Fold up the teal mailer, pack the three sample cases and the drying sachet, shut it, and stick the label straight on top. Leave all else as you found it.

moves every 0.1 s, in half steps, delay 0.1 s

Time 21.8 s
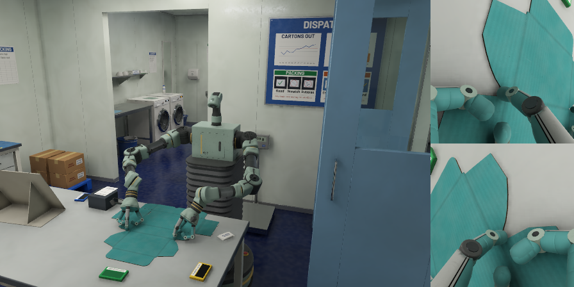C515 R397700596501574433498567574010t500499647i516509608m483509608e380642703 L459701577445573459442431457009t500500647i516491608m484491608e553657636

hold
hold
hold
R511504515503500499500t500504498 L507502514503500497500
R519504527504498500500 L515502526504500495500
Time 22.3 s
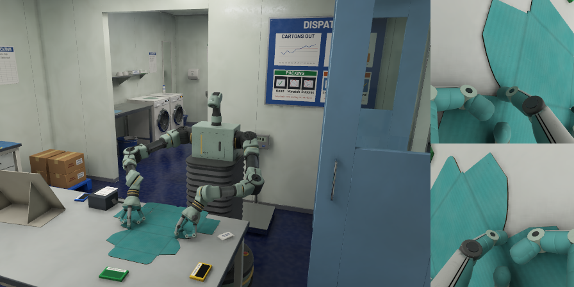C515 R398700598501575434498566575010t500500647i516509608m483509608e379642704 L459701578445573460441432456010t500501647i516491608m484491608e554657636

R527504539507498499500 L524502540505500493500t500496499
R534504549511498500500t500504498 L532502548506500492500
R541504552511496500500 L539502553506500492500
R548504552511496500500 L545502553508500490500t500496498
R555504551511494500500 L552502552508498490500
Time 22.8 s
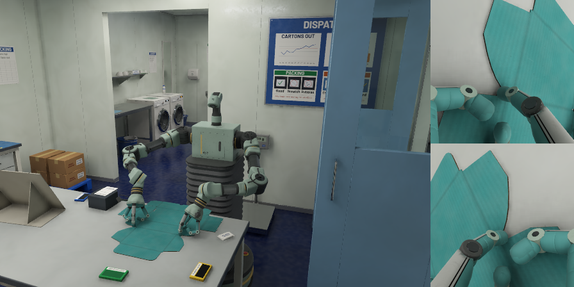C515 R404700606502578437497563578009t500500647i516509608m483509608e377641707 L465700586448577462438436454010t500501648i516491608m484491608e560656636

R559504546511492500500 L558502548508496490500t500496497
R564504539511490500500 L563502541508494492500
R567504532511490500500e509492484 L566502534508494492500
R568506524509488499500e514494476 L568504524506492492500
R569506516506488500500 L567504517506492492500t500496498
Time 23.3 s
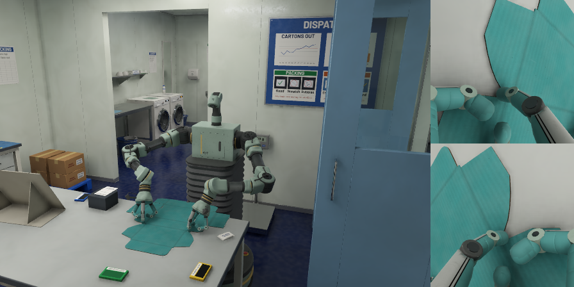C515 R415700613505581442492559581010t500501646i516509608m483509608e377639707 L476700593453580463437441450009t500500646i516491608m484491608e570655637

R566506508504488500500 L565504510505490493500
R564506503504488500500 L564504503504490495500
R557506498504490500500t500502500 L557504498503490497500
R552506495503490499500t500501500 L550504495503492497500
R538508496t500500501 L536504496
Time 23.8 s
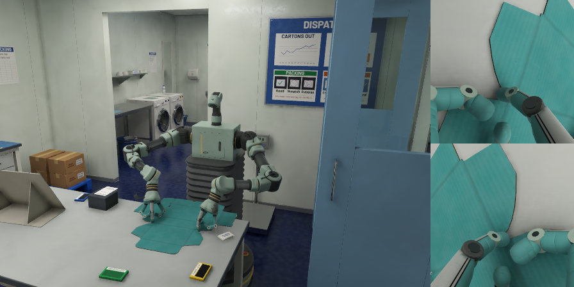C515 R425700613509582444486557581011t500503645i516509608m483509608e380639702 L486700594457582462439443445010t500500646i516491608m484491608e578653638

Rt500499501
R513508501t500498501
Rt500498501 L507504499501498498500t500497498
Rt500497502 L504504500
Rt500497502 Lt500497499
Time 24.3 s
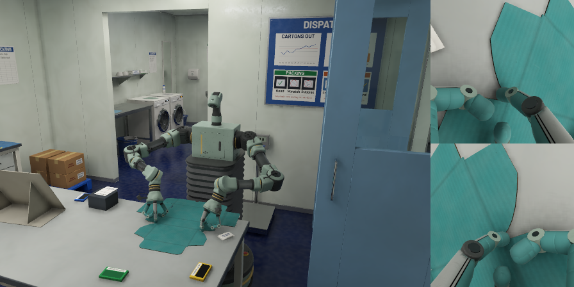C515 R428700613510582444485557581011t500502645i516509608m483509608e381639701 L489700594458583462439444444010t500499646i516491608m484491608e580653638

hold
R504506502t500496502 L505502498t500498499
R496504500 L514494493
R487500501 L521480487
R483488499t500496502 L521448487
R483472499t500497502 L511414494502498501500t500501500
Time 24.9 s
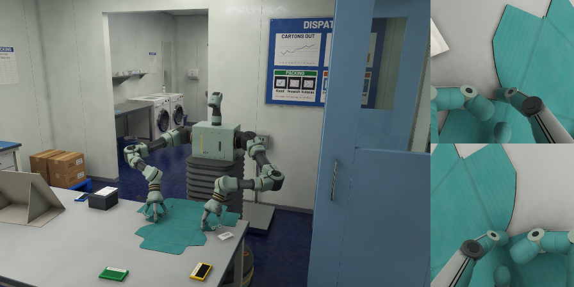C515 R427700613510582444485557581010t500500647i516509608m483509608e380639702 L491699592459583463439444444011t500498645i516491608m484491608e582651638

R487454499 L497398523505490498500t500502501
R493436501t500501500 L485402557513480495500
R495426502498498499500t500502499 L475430593521468491500
R491420501494492498500 L467460616526460489500
R477426497486484492500 L462484629529454486500
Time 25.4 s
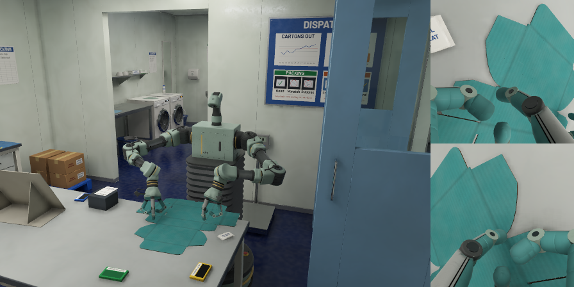C515 R425691612511582444485557581010t500499647i516509608m483509608e378633703 L489684600464586464444450434010t500500646i516491608m484491608e577641634

R466434494477474486500 L459496637531454487500e408470477
R454450492470466483500 L458500638532452485500e398468480
R449462492465462481500 L460500639532452485500e397462483
R446472491463462480500 L463500638532452485500e394468489
R446474491463462480500 L463502638532452485500e394480495
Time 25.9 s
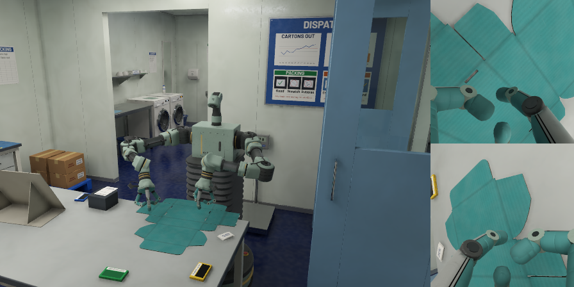C515 R419681611529572436477570568010t500499647i516509608m483509608e372634714 L482684625482595475464469412010t500500646i516491608m484491608e560635630

R444476488463462480500 L463502638531452487500
R444478488463462480500 L461502636531452487500
R444478488461462480500 L466502631531454487500
R449480488461462480500 L468502621529456488500
R457480489464464483500 L474500600524464490500
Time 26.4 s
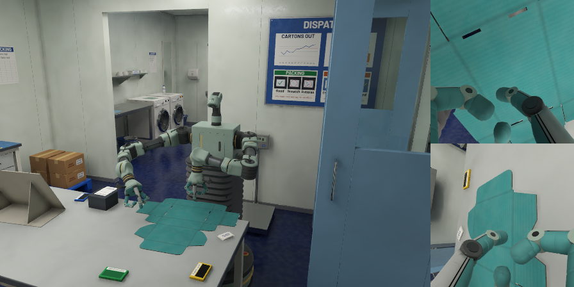C515 R407676608555549432473587541010t500499647i516509608m483509608e372644718 L474685653496600492495492400010t500500646i516491608m484491608e540637631

R464482492469470485500 L481500579518472492500e445512514
R478484495478480491500 L488498549
R490490498487488495500
L500498511503496499500
L502498505
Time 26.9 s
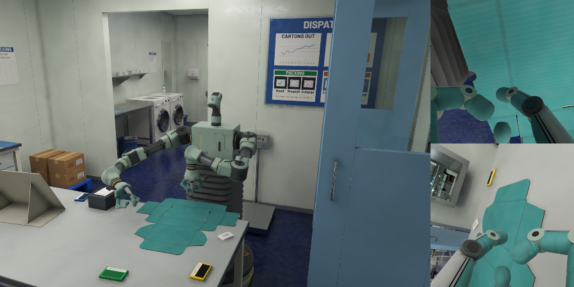C515 R403674606567536435475593525010t500500647i516509608m483509608e375649714 L471685663500600500507500400010t500500646i516491608m484491608e533638633

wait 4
L502498501
hold
L503498499
hold
hold
Rt500503499i499500504m501500504 L502498501
Rt500508498i496499519m504498519
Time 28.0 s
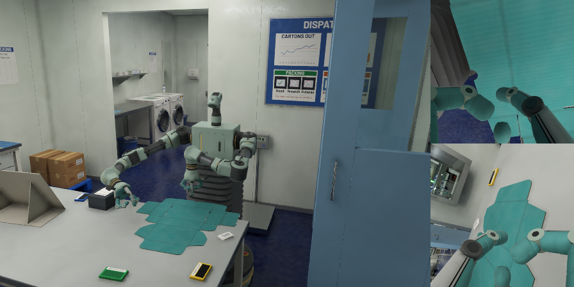C515 R403674606568535435475594525009t500500647i516509609m483509609e376650714 L471685663500600500508500400010t500500646i516491608m484491608e533638633

Rt500521492i493499537m505497537
Rt500526488i500504541m498501541
Rt500525486i498503528m498500528
Rm501499511
Rm504497502
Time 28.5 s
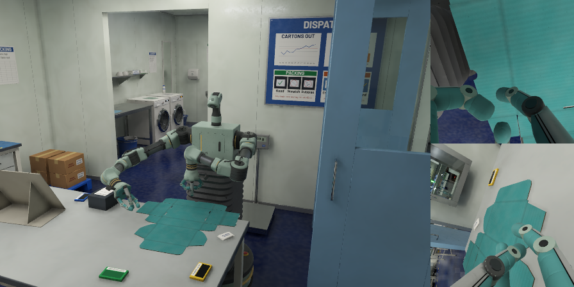C515 R403674606568535435475594525033t500531633i516514656m481510655e375650714 L471685663500600500508500400010t500500646i516491608m484491608e533638633

Rt500503497i497498499
hold
R504506502 L502510501
R507522499498500499500i501501500 L501536503
R509544495 L501560503
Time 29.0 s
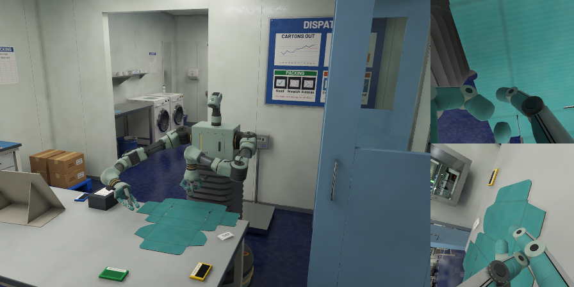C515 R403676606568535435475594525030t500534630i513512655m485508655e376650714 L471688663500600500508500400010t500500646i516491608m484491608e533639633

R512562492 L503574503
R512570492 L501570503499500502500
R511566494498498499500 L503558503
R510550498 L503542503
R507528499 L503532503
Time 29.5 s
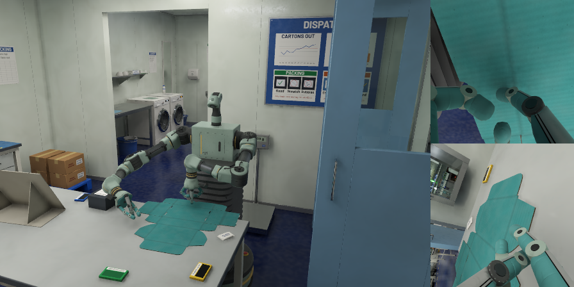C515 R404687605568534435476594524030t500534630i513512655m485508655e380656711 L471699664500600500508500400010t500500646i516491608m484491608e534647635

L503526503e503510503
L501526503e502502501
L501520503t500501501
L502514501
R512500498
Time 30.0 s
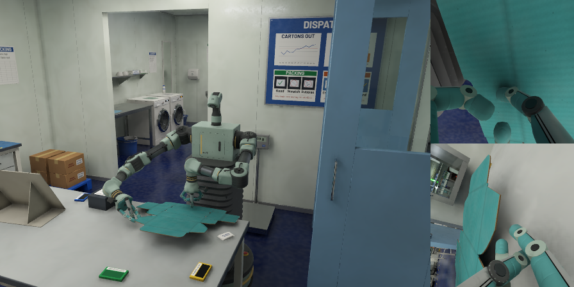C515 R405689604569534435476594523030t500534630i513512655m485508655e381657710 L470703664500600500508500400009t500500647i516491608m484491608e535648635

R524504488
R541510480
R549514475
R553514472
R552514474
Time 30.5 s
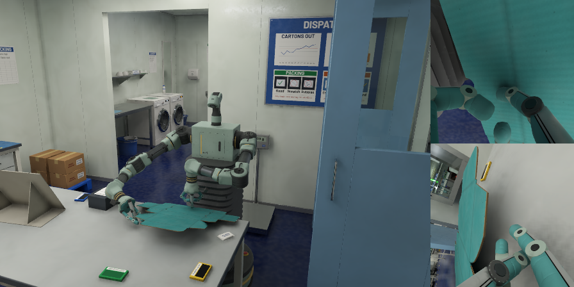C515 R411691601569534436476594523030t500534630i513512655m485508655e384659707 L471704664500600500508500400010t500499647i516491608m484491608e535648635

R543510479 L504490502
L502478501
R515502495 L502464501t500502501
L502456501
L502452496497502501500t500501500
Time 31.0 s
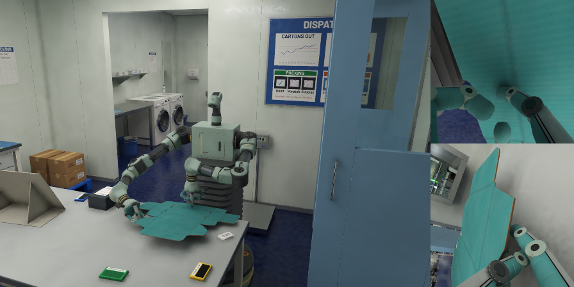C515 R416693598569534435476594523030t500534630i513512655m485508655e387660705 L471700664500600500508500400010t500501647i516491608m484491608e534646635

R504496502 L499452491495502502500
L496456472484506502500t500499499
L492464447470512505500t500499500
L487472421456520508500e498432488
L484478398442526511500e501410487
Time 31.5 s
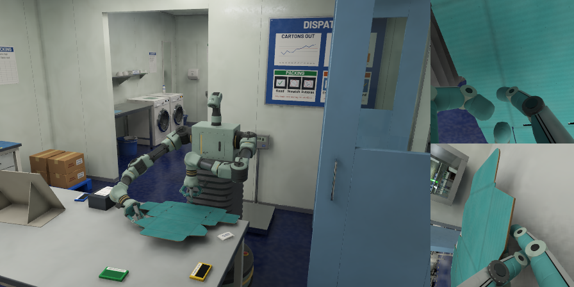C515 R416693598569534435476594523030t500534630i513512655m485508655e387660705 L469693657498599488503488401009t500500647i516491608m484491608e533637633

L482486391439526512500e500400489
L484496398442524511500e497412492
L489510422456518508500e493438497
L494526452472512506500e491468501
L498536478e490488502
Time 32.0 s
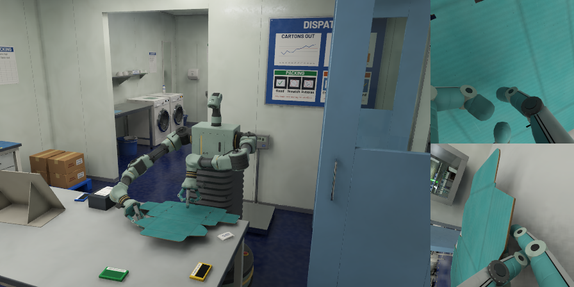C515 R416693598569534435476594523030t500534630i513512655m485508655e386661705 L466693638488590457491456411009t500500647i516491608m484491608e533622632

L501540492e490502502
L503538499e490508502
L502536501e490508502
Rm499499500 L504530502e490508502
Le497510501
